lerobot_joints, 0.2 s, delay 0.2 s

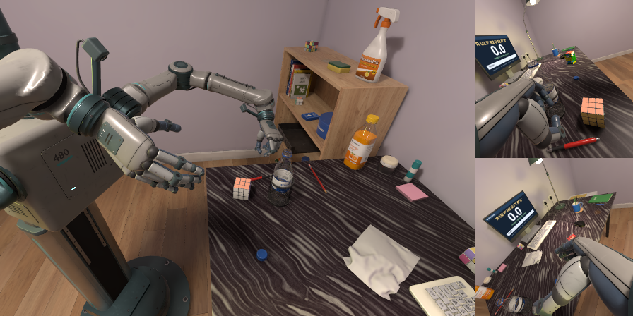R joints 141 52 85 136 58 90 -47, 427 -10 391, 45 73 -51, 72 -64 -27, 93, tips 15 -10 122, 21 103 119, 4 105 123, -13 105 119, -28 101 98. L joints 147 83 20 86 -8 -74 -37, 494 379 122, -10 -40 -91, -73 65 -20, 5, tips 17 -31 104, 18 -66 105, 7 -34 82, -9 -30 73, -18 -31 65. Torso joints 710. Camera 614 -291 623, -24 76 -60, 95 32 2
{"right_j1.pos": 141.1, "right_j2.pos": 51.9, "right_j3.pos": 85.4, "right_j4.pos": 135.6, "right_j5.pos": 58.4, "right_j6.pos": 89.6, "right_j7.pos": -46.9, "right_grip.pos": 100, "right_thumb_x.pos": 14.9, "right_thumb_y.pos": -9.7, "right_thumb_z.pos": 122.0, "right_index_x.pos": 21.3, "right_index_y.pos": 103.4, "right_index_z.pos": 119.1, "right_middle_x.pos": 4.0, "right_middle_y.pos": 105.1, "right_middle_z.pos": 122.9, "right_ring_x.pos": -12.5, "right_ring_y.pos": 105.4, "right_ring_z.pos": 119.5, "right_little_x.pos": -28.4, "right_little_y.pos": 101.5, "right_little_z.pos": 98.4, "left_j1.pos": 147.3, "left_j2.pos": 82.8, "left_j3.pos": 20.4, "left_j4.pos": 85.6, "left_j5.pos": -7.9, "left_j6.pos": -74.5, "left_j7.pos": -37.3, "left_grip.pos": 5, "left_thumb_x.pos": 17.2, "left_thumb_y.pos": -30.7, "left_thumb_z.pos": 104.4, "left_index_x.pos": 17.9, "left_index_y.pos": -66.3, "left_index_z.pos": 105.2, "left_middle_x.pos": 6.7, "left_middle_y.pos": -34.4, "left_middle_z.pos": 82.5, "left_ring_x.pos": -8.7, "left_ring_y.pos": -30.3, "left_ring_z.pos": 72.7, "left_little_x.pos": -18.1, "left_little_y.pos": -31.4, "left_little_z.pos": 65.0, "t1.pos": 709.8}

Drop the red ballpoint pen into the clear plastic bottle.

{"right_j1.pos": 141.1, "right_j2.pos": 51.9, "right_j3.pos": 85.4, "right_j4.pos": 135.6, "right_j5.pos": 58.4, "right_j6.pos": 89.6, "right_j7.pos": -46.9, "right_grip.pos": 100, "right_thumb_x.pos": 14.8, "right_thumb_y.pos": -9.7, "right_thumb_z.pos": 122.0, "right_index_x.pos": 21.3, "right_index_y.pos": 103.4, "right_index_z.pos": 119.1, "right_middle_x.pos": 3.9, "right_middle_y.pos": 105.1, "right_middle_z.pos": 122.9, "right_ring_x.pos": -12.6, "right_ring_y.pos": 105.3, "right_ring_z.pos": 119.5, "right_little_x.pos": -28.4, "right_little_y.pos": 101.5, "right_little_z.pos": 98.4, "left_j1.pos": 149.8, "left_j2.pos": 86.1, "left_j3.pos": 17.7, "left_j4.pos": 93.1, "left_j5.pos": -27.2, "left_j6.pos": -66.8, "left_j7.pos": -42.1, "left_grip.pos": 12, "left_thumb_x.pos": 17.2, "left_thumb_y.pos": -26.4, "left_thumb_z.pos": 104.4, "left_index_x.pos": 17.6, "left_index_y.pos": -69.2, "left_index_z.pos": 105.5, "left_middle_x.pos": 6.2, "left_middle_y.pos": -36.0, "left_middle_z.pos": 85.9, "left_ring_x.pos": -8.5, "left_ring_y.pos": -31.7, "left_ring_z.pos": 76.9, "left_little_x.pos": -18.2, "left_little_y.pos": -32.8, "left_little_z.pos": 68.0, "t1.pos": 709.8}
